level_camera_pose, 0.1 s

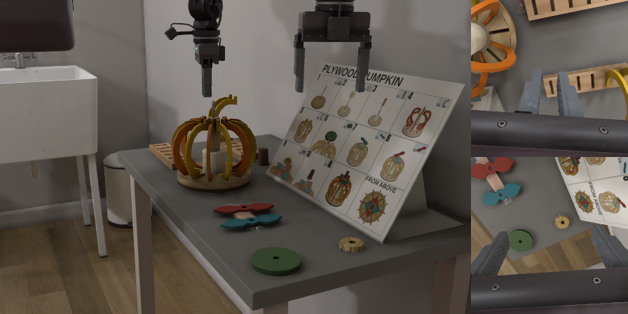R 162 124 885, -1 100 0, 100 1 6, 95. L -72 200 1300, 0 100 0, -17 0 99, 17. Base. Camera 1146, 0 28 96, 100 0 0
R541531471499600500600501506095 L482550575500600500483500599017 B500500500

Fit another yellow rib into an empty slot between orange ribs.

R540531471 L486550590500600500472500596017
